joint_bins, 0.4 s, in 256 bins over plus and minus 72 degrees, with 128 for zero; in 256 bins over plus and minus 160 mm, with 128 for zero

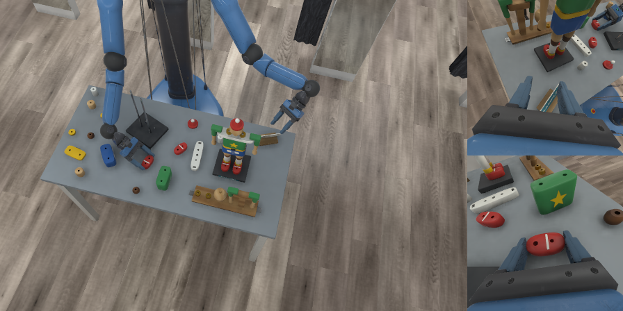R joints 5 23 48 61 -59 86, 630 -97 21, 41 72 -56, 87 -49 0, 71. L joints 50 33 68 47 -106 91, 533 511 196, 45 -56 -69, -78 -63 0, 51. Torso joints 665. Base. Camera 1401 218 1637, -45 5 -89, 2 100 5

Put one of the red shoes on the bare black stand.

128 127 131 127 127 130 165 128 128 128 128 128 128 138 128 128 128 128
